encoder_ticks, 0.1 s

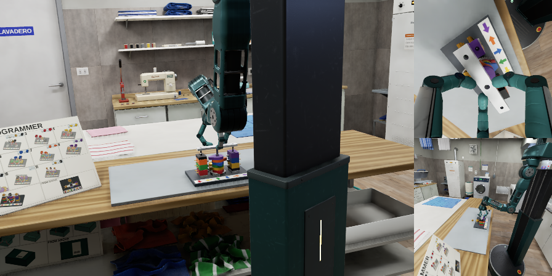R joints 22 4 106 -34 -90 -123, 385 -186 121, 1 1 -100, -9 100 1, 29, tips 0 -22 135, 23 13 136, -18 10 135. Torso joints 835. Base. Camera -602 658 473, 75 -61 -23, -64 -77 -5
2295,2099,3258,1657,1026,648,29,0,-22,135,23,13,136,-18,10,135,835,0,0,2048

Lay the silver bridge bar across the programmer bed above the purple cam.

2296,2095,3240,1657,1043,660,14,0,-21,135,18,10,134,-15,9,134,835,0,0,2048
